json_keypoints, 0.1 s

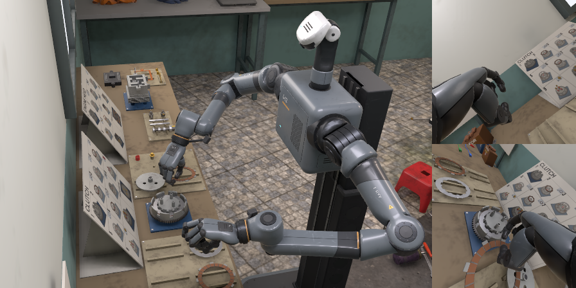R 497 -120 87, 0 1 -100, 75 66 0, 4, tips 17 30 108, 25 57 108, 6 44 67, -13 41 60. L 526 307 198, 65 -12 -75, -74 13 -66, 13, tips 17 -26 108, 26 -67 109, 6 -44 75, -13 -40 67. Base. Camera 731 1221 1154, -23 -80 -55, -97 25 4
{"right": {"points": [497.5, -120.9, 206.8, 488.2, -127.7, 86.8, 506.4, -111.7, 86.9], "thumb": [17.1, 30.1, 108.0], "index": [24.9, 57.4, 108.5], "middle": [5.6, 44.3, 67.4], "ring": [-13.3, 41.2, 59.7]}, "left": {"points": [448.8, 321.8, 288.2, 514.3, 309.0, 187.1, 538.4, 304.7, 208.5], "thumb": [17.0, -26.3, 107.6], "index": [25.8, -66.7, 109.0], "middle": [5.6, -43.9, 74.5], "ring": [-13.1, -40.4, 66.7]}, "base": [0.0, 0.0, 0.000]}

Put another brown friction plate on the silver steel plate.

{"right": {"points": [524.4, -80.2, 220.2, 516.0, -85.3, 100.2, 532.2, -73.6, 100.3], "thumb": [18.1, 33.3, 106.0], "index": [24.9, 55.0, 107.8], "middle": [5.6, 44.3, 67.8], "ring": [-13.3, 41.2, 59.5]}, "left": {"points": [449.1, 322.1, 288.0, 514.5, 309.2, 186.8, 538.7, 304.9, 208.3], "thumb": [16.9, -26.3, 107.6], "index": [25.4, -66.1, 109.2], "middle": [5.6, -44.0, 74.3], "ring": [-13.1, -40.4, 66.8]}}
